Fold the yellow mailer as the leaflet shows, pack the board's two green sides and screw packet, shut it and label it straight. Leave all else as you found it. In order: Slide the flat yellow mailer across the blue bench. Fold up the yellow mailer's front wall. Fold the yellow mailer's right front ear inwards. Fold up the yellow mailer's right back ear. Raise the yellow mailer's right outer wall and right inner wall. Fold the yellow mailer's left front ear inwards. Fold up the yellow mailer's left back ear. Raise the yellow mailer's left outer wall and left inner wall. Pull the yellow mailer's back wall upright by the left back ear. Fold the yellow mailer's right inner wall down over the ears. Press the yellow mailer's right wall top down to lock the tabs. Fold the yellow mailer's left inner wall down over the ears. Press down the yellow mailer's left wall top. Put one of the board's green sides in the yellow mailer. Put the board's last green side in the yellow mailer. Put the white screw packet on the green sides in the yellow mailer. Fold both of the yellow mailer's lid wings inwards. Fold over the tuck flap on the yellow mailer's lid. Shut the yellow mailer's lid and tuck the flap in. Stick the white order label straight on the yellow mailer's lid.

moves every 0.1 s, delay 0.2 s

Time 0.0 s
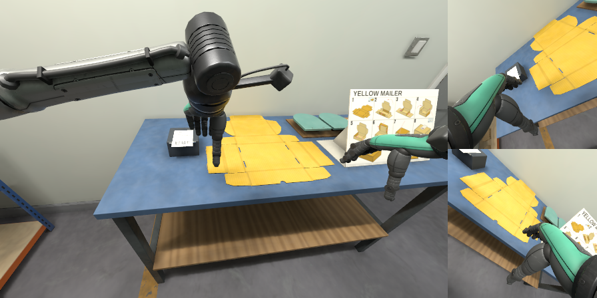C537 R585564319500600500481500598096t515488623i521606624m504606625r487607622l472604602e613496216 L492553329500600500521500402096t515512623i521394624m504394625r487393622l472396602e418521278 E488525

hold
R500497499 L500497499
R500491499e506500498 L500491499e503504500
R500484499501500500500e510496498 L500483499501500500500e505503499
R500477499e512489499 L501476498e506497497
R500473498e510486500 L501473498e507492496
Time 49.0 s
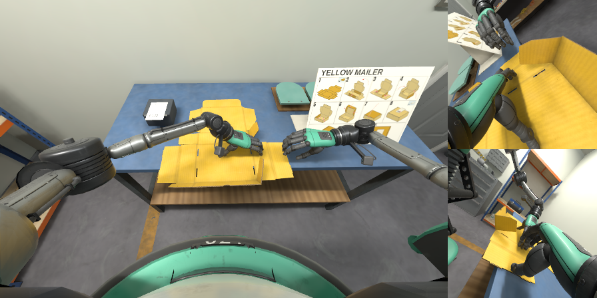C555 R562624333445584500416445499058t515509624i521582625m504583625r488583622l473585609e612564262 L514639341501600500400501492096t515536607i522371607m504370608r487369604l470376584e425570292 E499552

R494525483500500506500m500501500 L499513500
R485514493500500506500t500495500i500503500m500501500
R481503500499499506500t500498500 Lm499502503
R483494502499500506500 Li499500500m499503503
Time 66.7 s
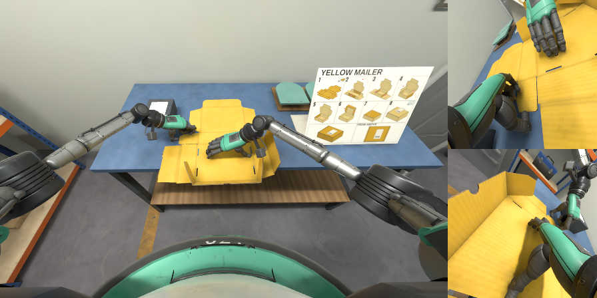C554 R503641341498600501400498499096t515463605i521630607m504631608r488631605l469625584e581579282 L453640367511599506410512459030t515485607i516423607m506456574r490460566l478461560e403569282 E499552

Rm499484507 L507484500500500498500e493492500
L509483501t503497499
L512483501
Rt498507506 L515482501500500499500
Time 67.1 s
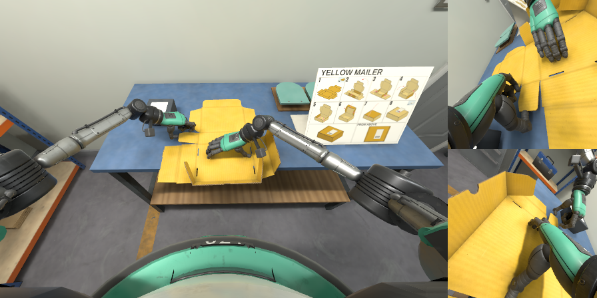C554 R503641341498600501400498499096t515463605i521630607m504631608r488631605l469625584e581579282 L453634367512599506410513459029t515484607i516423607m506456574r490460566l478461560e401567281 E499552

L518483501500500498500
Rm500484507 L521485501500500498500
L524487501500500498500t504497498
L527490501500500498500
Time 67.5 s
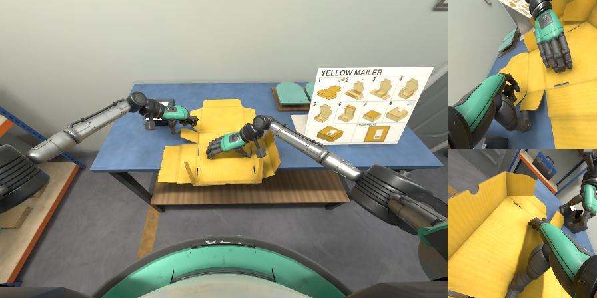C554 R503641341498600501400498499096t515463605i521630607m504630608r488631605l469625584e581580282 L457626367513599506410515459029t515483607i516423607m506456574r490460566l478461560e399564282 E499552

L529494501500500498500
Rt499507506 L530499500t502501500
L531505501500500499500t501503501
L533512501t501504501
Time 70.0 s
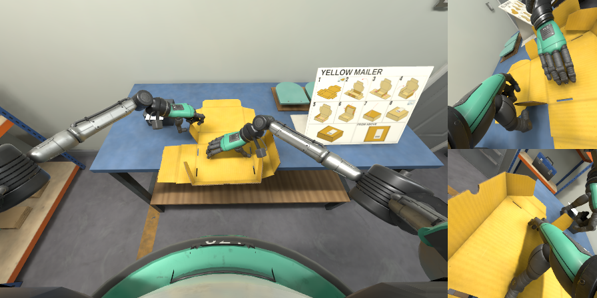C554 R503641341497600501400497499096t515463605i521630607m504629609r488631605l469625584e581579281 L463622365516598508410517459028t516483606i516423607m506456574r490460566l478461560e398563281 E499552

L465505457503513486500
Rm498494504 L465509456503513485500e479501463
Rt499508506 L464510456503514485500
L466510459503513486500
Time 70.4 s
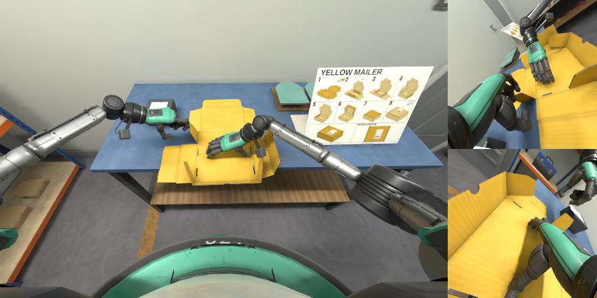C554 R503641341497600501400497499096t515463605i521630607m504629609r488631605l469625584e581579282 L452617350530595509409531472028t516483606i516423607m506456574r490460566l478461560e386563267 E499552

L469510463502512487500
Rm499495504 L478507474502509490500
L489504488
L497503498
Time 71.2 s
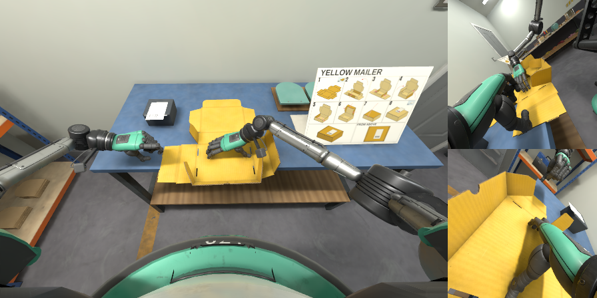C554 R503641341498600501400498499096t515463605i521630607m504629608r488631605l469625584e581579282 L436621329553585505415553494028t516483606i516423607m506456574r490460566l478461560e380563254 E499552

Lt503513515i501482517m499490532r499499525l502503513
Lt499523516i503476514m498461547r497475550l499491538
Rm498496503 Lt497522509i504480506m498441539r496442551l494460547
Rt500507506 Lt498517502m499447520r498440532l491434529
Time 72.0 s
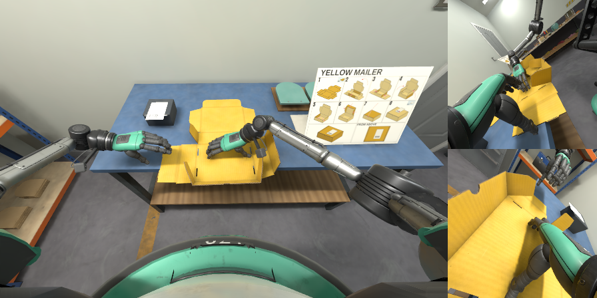C554 R503641341498600501400498499096t515463605i521630607m504630608r488631605l469625584e581579282 L436621329553585505416553493096t516512623i520394624m504396626r487399623l472401605e380563254 E499552

R499494499 Lt499489501i500512501m500512500r500511500l501508504
R487488499m499498503 Lt499484501i500512500m500512500r500512500l500506503
R469489499t501505504m500500501 Lt500486501i500510500m500512500r500512500l500506502
R456495497t501497498m501503498 Lt500488500i500511500m500512500r500512500l500508502
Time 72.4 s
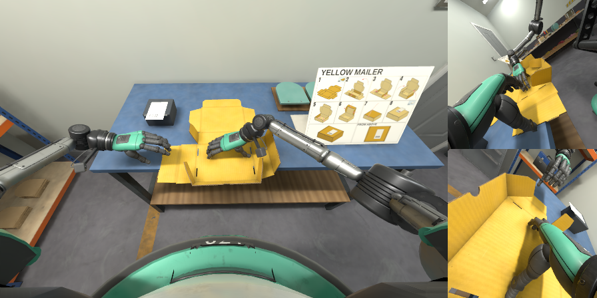C555 R503639340499600501400499499096t514467609i521630607m502627611r488631605l469625584e581579281 L436621329553585505416553493085t515504624i521405626m504402625r488403622l473405607e380563253 E499552

R452499497t500495496m502503497e469500514 Lt500494500i500505500m500511500r500505500l500509502
R461503499t500494495 L498507494500500499500t500495500i500504500m500505500r500505500
R477509500 L495519486500500497500m500501500
R491515500 L494530478500500496500t501488499i500507499m500502499r500503500
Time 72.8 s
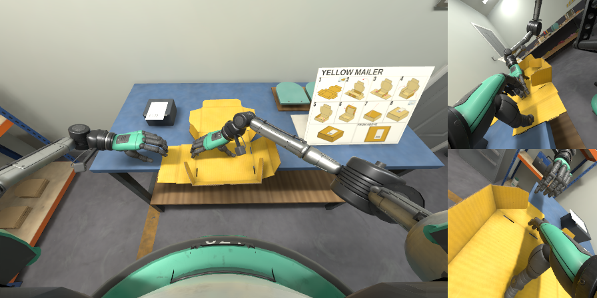C555 R485637339499600500400499498096t515466608i521630607m504630609r488631605l469625584e572579286 L436621329553585505416553493060t515491624i521416626m504416625r488414622l472414609e380563253 E499552

R497517499 L495535474500500495500t500500499i501500500m500501500e504511491
R500514498 L502530479500500494500t500491499i500505500m500504500e507514494
R501513498t500501501 L512520490500500494500t499505500i500498500m500500501e510517497
Rm499498502 L519508499500500494500i500499500e510517498
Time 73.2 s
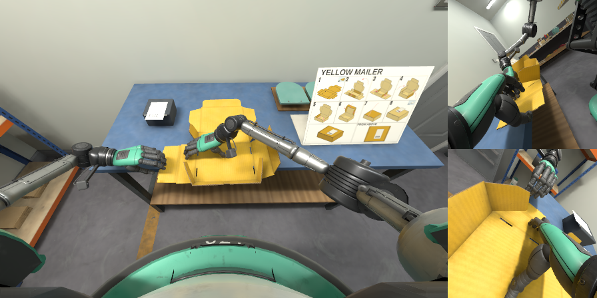C554 R481641340498600501400498499096t515463605i521630607m505632607r488631605l469625584e566580287 L434633320558581505419558493052t515485624i521419625m504418625r488417622l472415609e381566250 E499552

Rt501502502m499497503 L519498502500500494500e508513498
Rt501502503m499496503 L514488502501500492500e507511495
L508479502501500490500e507511492
Ri499500500m499495504 L507475501501500487500e508514490
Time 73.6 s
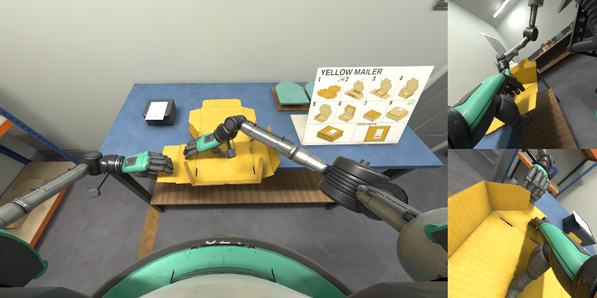C554 R481641340499600501400499499096t515463605i521630607m504633606r488631605l469625584e565580287 L442635319565576505425565494056t514489624i521418625m504418626r488417622l472415609e384573249 E499552

Rm499495504 L511473502501500485500t501499501e511517490
Rt500503504m499494505 L516476502501500486500t501498501e515520492
L522480503500500487500t501495501e516518495
L528488502500500490500t501492500
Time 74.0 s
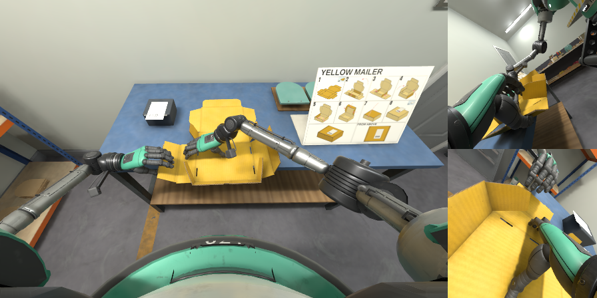C554 R481641340499600501400499498096t515462605i521630607m504633606r488631605l469625584e566580287 L446624319578563507438578495061t514494624i521418625m504418626r488417622l472415609e388578245 E499552

Rt500504504m499493505 L531497502500500494500t501492500
L519502502500501499500t501493500
Rm499492505 L495502501499501503500t501494500
Rt500504505i501500500m499492506 L477507501499500506500
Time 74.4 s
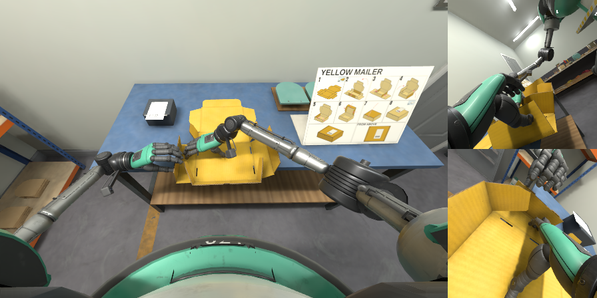C554 R481641340499600501400499498096t515463605i521630607m504633607r488631605l469625584e565580287 L456620320584554507446584496057t514490625i521418625m504418626r488417622l472415609e393584244 E499552

Rm499491506 L473518500499500507500t501496500
L481520500500500505500
Rt500505504m499491506 L491512501t501500500
Rm499490506 L498504502500500501500t500503500
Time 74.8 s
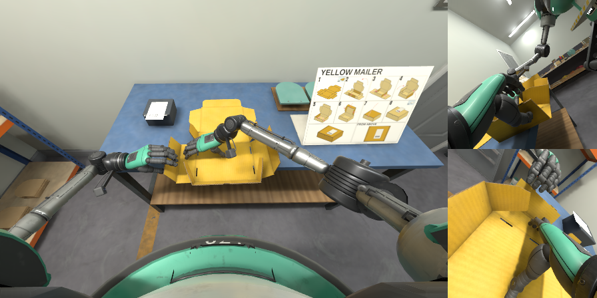C554 R481641340499600501400499498096t515463605i521630607m504632607r488631605l469625584e565580287 L449623319580560506441580495053t515485625i521418625m504418626r488417622l472415609e392582244 E499552

Lt499504500
hold
Rm499489506 L499500502
hold
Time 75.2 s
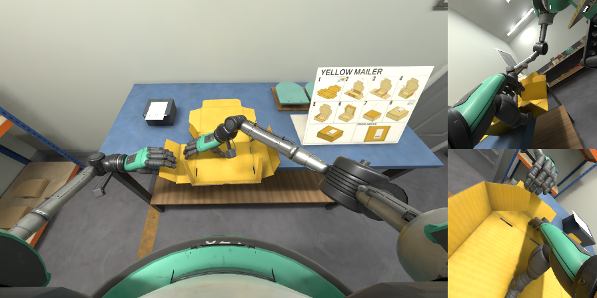C554 R481641340498600501400498498096t515463605i521630607m504632607r488631605l469625584e565580287 L447626319579562507439579496055t515487625i521418625m504418626r488417622l472415609e392582244 E499552

L498500503
Rt499505505m499488506
L499501503
Rm499488507
hold
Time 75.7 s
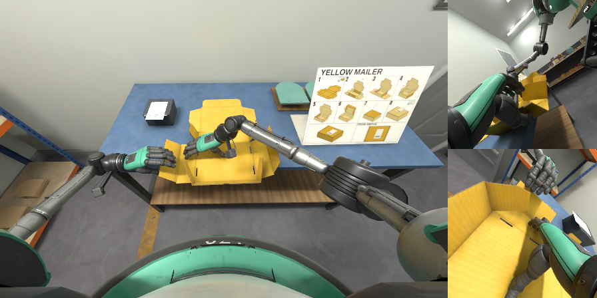C554 R481641340498600501400498498096t515463605i521630607m504632607r488631605l469625584e565580287 L447626320579562507439579496056t515488625i521418625m504418626r488417622l472415609e392582245 E499552

R502511499m499487507
R503502499
R507491499
R521489500t500505504
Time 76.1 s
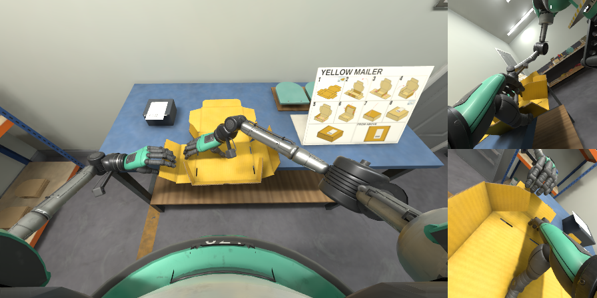C554 R481641340498600501400498498096t515463605i522630607m504632608r488631605l469625584e565580287 L447626320579562507439579496056t515488625i521418625m504418626r488417622l472415609e392582245 E499552

R537492501t501501501
R545497500t501497498m501507496
R543500500t501496497m501510495
R528507500m501510495
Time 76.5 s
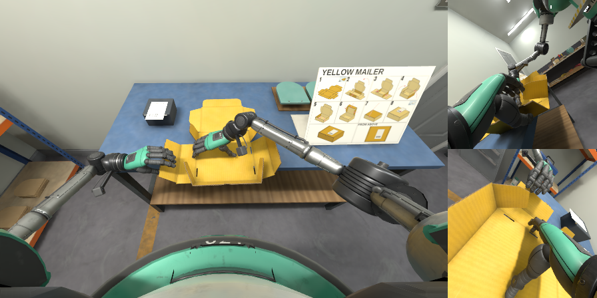C555 R491637339499600501400499499096t515467609i522630607m503619614r488631605l469625584e573579285 L447626319579561506439579495056t515488625i521418625m504418626r488417622l472415609e393582244 E499552

R513513501
R503516501
R501516500m500501499
R501515499
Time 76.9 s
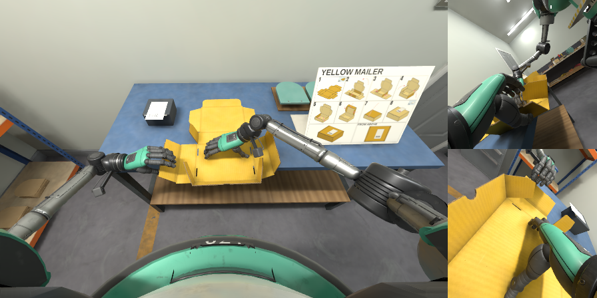C555 R501640340499600500400499499096t516463606i522630607m504630608r488631605l469625584e580579282 L447626320579562506439579495056t515488625i521418625m504418626r488417622l472415609e392582244 E499552

Rt498501501
Rm499497502
Rt498502502i499499500m499497503
Rm499496504 L501501502
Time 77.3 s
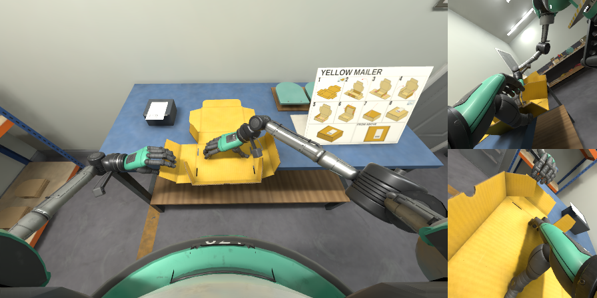C554 R501641341499600501400499499096t516462605i522630607m504633606r488631605l469625584e579580283 L447626320579561507439579496056t515488625i521418625m504418626r488417622l472415609e392582245 E499552

Ri499499501 L507506501
Rt498502503m499496505 L514511500
Rt498503503m499495505 L516505500e502502499
L513492501
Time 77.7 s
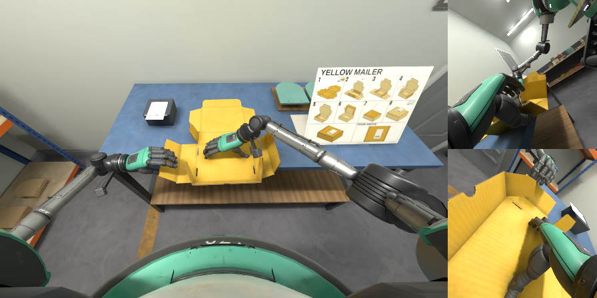C554 R501641341499600501400499499096t516463605i521630606m504632606r488631605l469625584e579580283 L449628320579561507439579496056t515488625i521418625m504418626r488417622l472415609e393583245 E499552

Rm498494505 L510482501
Rt497503504 L510478501
Rt497504504 L513477502t501497500
Rm498493505 L515477503
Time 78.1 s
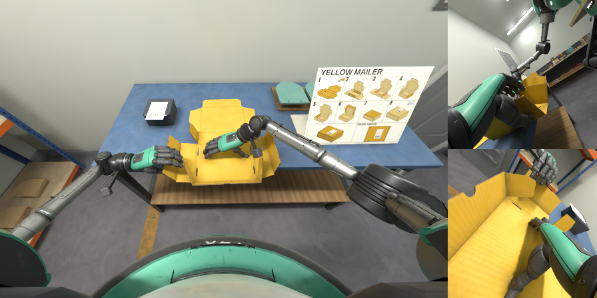C554 R501641341498600501400498499096t516463605i521630607m504632607r488631605l469625584e580580282 L454624319578562507438579496059t514491625i521418625m504418626r488417622l472415609e393583244 E499552

L518477503t502495500
Rt497504504 L521478502t501494500
Rm498492505 L524481502499500500500e497496502
Rt496505505m498492506 L527485503499500501500t501494499
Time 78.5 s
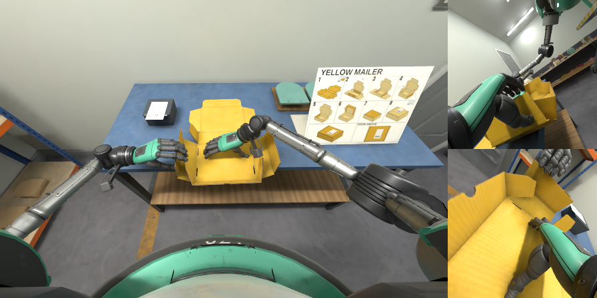C554 R501641341498600501400498499096t516463605i521630607m504632607r488631605l469625584e580580282 L459615320578562507438579496059t515492625i521418625m504418626r488417622l472415609e390581243 E499552

L529488503500500502500t501494499
Ri501500500m499491506 L531492503500500503500
L531497504500500503500
L530501504499499503500t500499500
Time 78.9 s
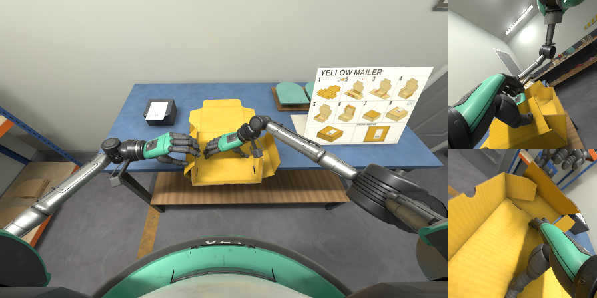C554 R501641341498600501400498499096t515463605i521630607m504632607r488631605l469625584e579580282 L472608320577564506436577495054t515487624i521418625m504418626r488417622l472415609e390580244 E499552

Rm499490506 L516500503499499503500
R502514499 L496496502499500504500t500501501
L474492502500500505500e482482497
Rt496505504m498489506 L460491502500500507500t500502501e477475495
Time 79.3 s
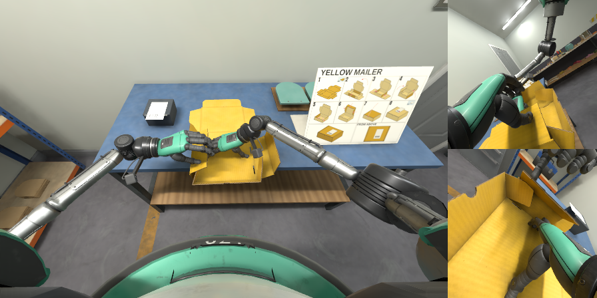C554 R501641341498600501400498499096t515463605i522630607m504632607r488631605l469625584e579580282 L480607321573568506433574495053t516485624i521418625m504418626r488417622l472415609e392582247 E499552

L452498507499500509500t499502500e479475497
L453506512498500511500e485480502
Rm499488506 L464505515498500513500e489482507
L480498514499500515500t500501500
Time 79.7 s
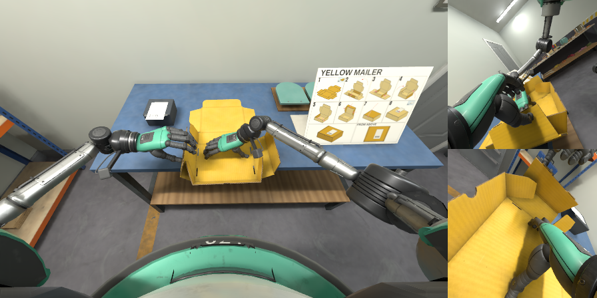C554 R501641341498600501400498499096t515463605i522630607m504632607r488631605l469625584e580580282 L464606322565576506425566494055t515488625i521418625m504418626r488417622l472415609e384573246 E499552

L496490512499500518500
Rm499488506 L507483510498500520500
L512480510498500520500
Rm499487507 L513481510498500519500
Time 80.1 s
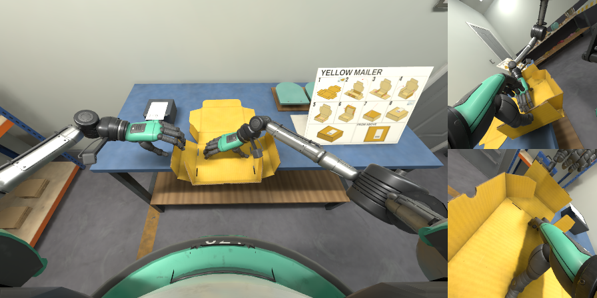C554 R501641341498600501400498499096t515463605i522630607m504632607r488631605l469625584e580580282 L456605326550587505414550493056t515488624i521418625m504418626r488417622l472415609e381566249 E499552

Rt496506505 L509487507499500513500
hold
Rm499486507
hold
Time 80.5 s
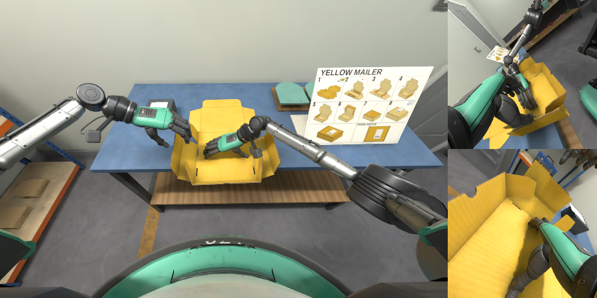C554 R500641341498600501400498499096t515463605i522630607m504632607r488631605l469625584e579580282 L459598329526596503404526492056t515489624i521418625m504418626r488417622l472415609e381562258 E499552

hold
Rt497506505m499486507
L501501502
Rm499485507 L502502502
hold
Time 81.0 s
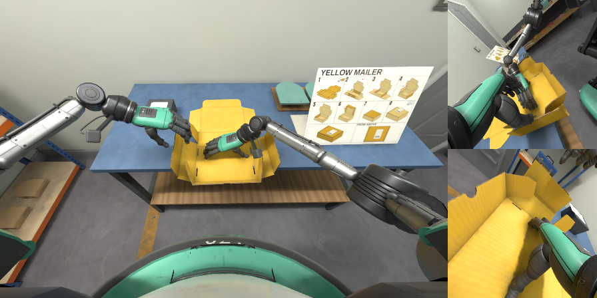C554 R501641341498600501400498499096t515463605i522630607m504632607r488631605l469625584e580580282 L459598328526597503404526492056t515489624i521418625m504418626r488417622l472415609e381561258 E499552

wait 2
Rm500484508 Li500499500
Lt500505501i499494501m500508497r500505499l500501500
Lt500513501i497486501m500527482r500523490l502515499
Rt497506506 Lt500520499i495481499m501536463r502541467l505535488
Ri499500500 Lt500518498i495484498m502529458r503536451l507545463
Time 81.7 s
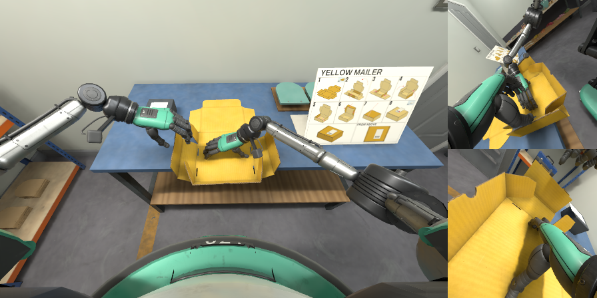C554 R501641341498600501400498499096t515463605i522630607m504631607r488631605l469625584e580580282 L460598328526597503404526492056t515489624i521417625m504418626r488417622l472415609e381562258 E499552

Rm499483508 Lt500512498i497490498m502513467r502520459l504530453
hold
Lm500500493l500499484
Li500499500r500499495
